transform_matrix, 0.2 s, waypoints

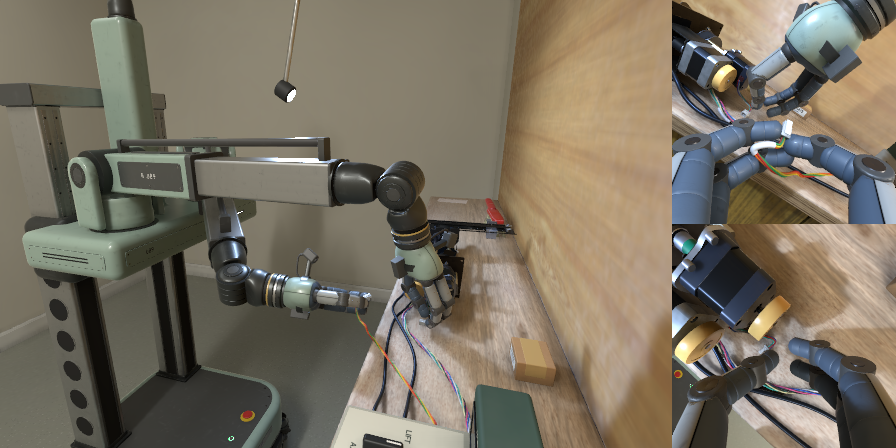R 784 -237 894, 21 22 -95, 73 -68 1, 9, tips 0 -13 145, 12 12 147, -12 13 147. L 686 -278 917, 99 15 -8, 17 -86 48, 0, tips 0 8 129, 12 -9 132, -12 1 129. Camera 813 -854 1224, -30 92 -27, 95 31 0
right matrix: 0.651 0.729 0.212 0.784 0.696 -0.685 0.217 -0.237 0.303 0.007 -0.953 0.894; gripper: 0.009; thumb: 0.000 -0.013 0.145; index: 0.012 0.012 0.147; middle: -0.012 0.013 0.147
left matrix: -0.002 0.168 0.986 0.686 0.491 -0.859 0.148 -0.278 0.871 0.484 -0.080 0.917; gripper: 0.000; thumb: 0.000 0.008 0.129; index: 0.012 -0.009 0.132; middle: -0.012 0.001 0.129

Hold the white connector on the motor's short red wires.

right matrix: 0.651 0.729 0.212 0.784 0.696 -0.685 0.217 -0.236 0.303 0.006 -0.953 0.894; thumb: 0.000 -0.014 0.145
left matrix: -0.002 0.168 0.986 0.686 0.492 -0.858 0.147 -0.278 0.871 0.485 -0.081 0.917; thumb: 0.000 0.001 0.125; index: 0.012 0.000 0.127; middle: -0.012 0.004 0.127
